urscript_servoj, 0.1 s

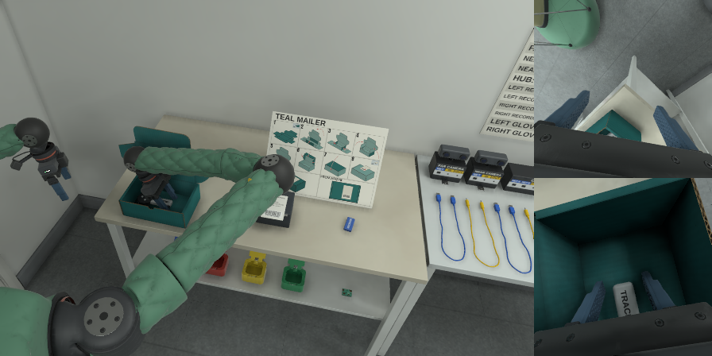R joints 104 53 -114 117 89 -101 -6, 653 -335 818, -17 -41 -90, -92 38 0, 58. L joints 86 31 -73 115 97 -96 3, 635 -21 961, -7 -16 -98, 99 14 -9, 100. Torso joints 516. Base. Camera -365 -467 1891, 71 -15 -69, -17 -98 5
servoj([1.8158, 0.9276, -1.9823, 2.0338, 1.5536, -1.7669, -0.1022]) # right
rq_move(121) # right
servoj([1.5006, 0.5394, -1.2782, 2.0108, 1.6986, -1.6722, 0.0537]) # left
rq_move(23) # left
set_torso([0.516])
set_base([0.000, 0.000, 0.0000])

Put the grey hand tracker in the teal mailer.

servoj([1.8625, 0.9992, -1.9319, 2.0825, 1.5975, -1.7128, -0.1255]) # right
servoj([1.5030, 0.5388, -1.2769, 2.0122, 1.7006, -1.6736, 0.0562]) # left
set_torso([0.515])
set_base([0.000, 0.000, -0.0004])
